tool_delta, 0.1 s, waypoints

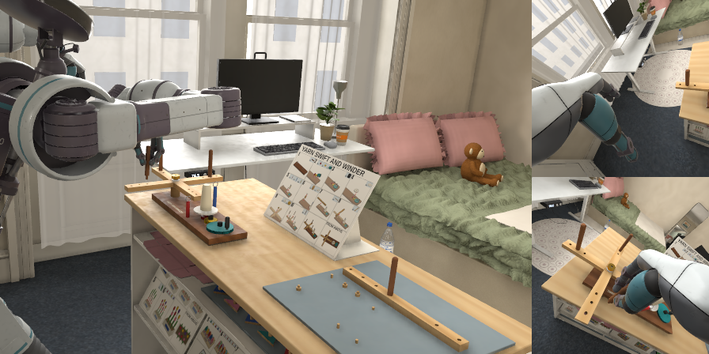R -389 564 1955, 0 100 -1, 83 1 56, 5, tips 21 44 153, 34 68 154, 9 70 155. L -687 374 2094, 0 100 0, -19 0 -98, 119, tips 21 14 152, 30 -130 154, 6 -130 154. Base. Camera 755, 2 29 96, 100 -7 0

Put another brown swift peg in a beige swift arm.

R532489509499501497495t500509497i499495498m500495498 L501500500500500500500 B500501501
